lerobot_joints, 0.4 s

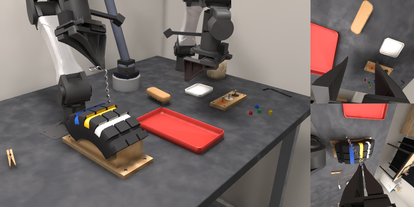R joints -22 -49 117 83 93 61, 191 -320 1002, 44 -23 -87, 90 15 41, 6. L joints 50 33 66 85 89 52, 270 -9 910, -6 3 -100, -4 100 3, 75. Camera 717 -854 1238, -52 75 -41, 82 58 2
{"right_j1.pos": -21.8, "right_j2.pos": -48.6, "right_j3.pos": 116.6, "right_j4.pos": 82.6, "right_j5.pos": 92.8, "right_j6.pos": 61.4, "right_grip.pos": 8, "left_j1.pos": 49.8, "left_j2.pos": 32.6, "left_j3.pos": 65.6, "left_j4.pos": 85.3, "left_j5.pos": 88.6, "left_j6.pos": 52.1, "left_grip.pos": 100}

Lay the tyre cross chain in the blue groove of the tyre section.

{"right_j1.pos": -40.7, "right_j2.pos": -37.0, "right_j3.pos": 116.9, "right_j4.pos": 82.0, "right_j5.pos": 91.6, "right_j6.pos": 50.5, "right_grip.pos": 2, "left_j1.pos": 49.8, "left_j2.pos": 32.6, "left_j3.pos": 65.6, "left_j4.pos": 85.3, "left_j5.pos": 88.6, "left_j6.pos": 52.1, "left_grip.pos": 100}
